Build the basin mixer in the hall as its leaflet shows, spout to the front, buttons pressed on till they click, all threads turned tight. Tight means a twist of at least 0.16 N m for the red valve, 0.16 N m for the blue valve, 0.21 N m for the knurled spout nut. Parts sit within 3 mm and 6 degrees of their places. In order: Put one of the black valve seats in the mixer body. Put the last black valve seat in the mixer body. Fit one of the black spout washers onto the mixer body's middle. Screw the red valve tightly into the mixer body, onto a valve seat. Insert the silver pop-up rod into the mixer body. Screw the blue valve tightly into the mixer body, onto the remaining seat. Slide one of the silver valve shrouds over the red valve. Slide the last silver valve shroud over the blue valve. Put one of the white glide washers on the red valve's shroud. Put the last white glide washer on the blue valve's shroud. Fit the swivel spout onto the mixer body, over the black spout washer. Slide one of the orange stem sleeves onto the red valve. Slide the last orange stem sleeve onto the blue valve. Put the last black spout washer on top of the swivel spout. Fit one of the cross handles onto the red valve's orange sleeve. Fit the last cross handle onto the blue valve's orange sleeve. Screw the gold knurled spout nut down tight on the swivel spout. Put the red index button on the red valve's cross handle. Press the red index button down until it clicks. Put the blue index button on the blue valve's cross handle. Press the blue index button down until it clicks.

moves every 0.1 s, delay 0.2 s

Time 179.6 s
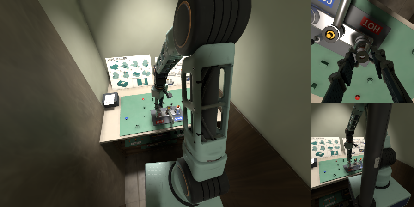C549 R507644366501600499444500417036e521512305

R500503500
R500504500
R500505500
R500506500
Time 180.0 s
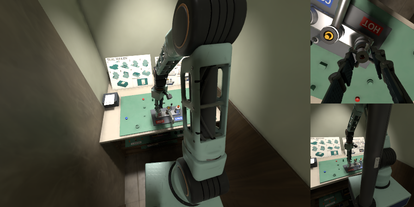C549 R507646366501600500444500417036e521513306

R500505500
R500504500
R500503500
hold
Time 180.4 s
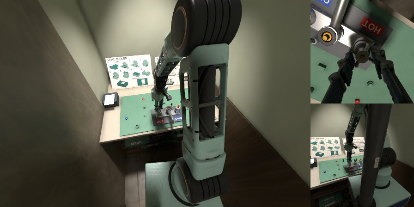C549 R507648366501600499444500417036e520514308

hold
R500500500500500500512
hold
hold
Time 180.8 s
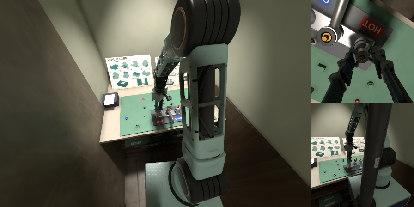C549 R507648366501600500444500417036e520514308

hold
R500498500
R500487500
R502477501
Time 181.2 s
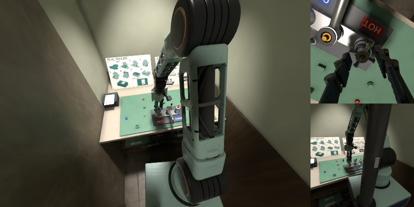C549 R507648366501600500444500417048e521514308

R510475505
R520479512
R534489520
R544497526500501500500
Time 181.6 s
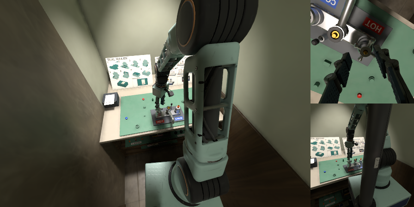C549 R511638369501600500444500417048e523511304

R548505528e512511520
R548508528
R547511528
R547513527
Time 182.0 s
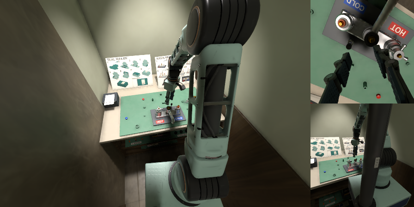C549 R533640382500600499443499418048e530515311

R548516527
R546517527501501500500
R545518527
R544519526
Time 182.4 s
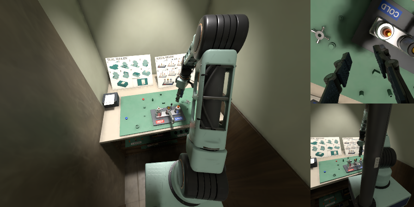C549 R554647394500600499443499418048e539525323

R542523525
R536524521
R525521514
R515517509501501499500
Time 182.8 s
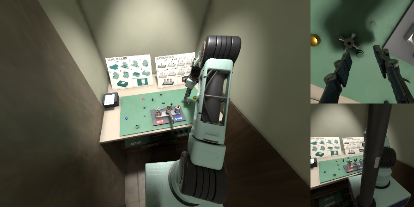C549 R569655403499600499443499418048e548538332

R505509505
hold
hold
hold
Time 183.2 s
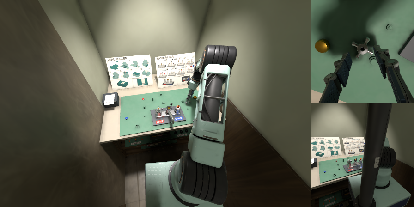C549 R573660406500600499442500419048e551542335

R500508500500498500500
R500515499500496500500
R500520499500497500500
R500520500
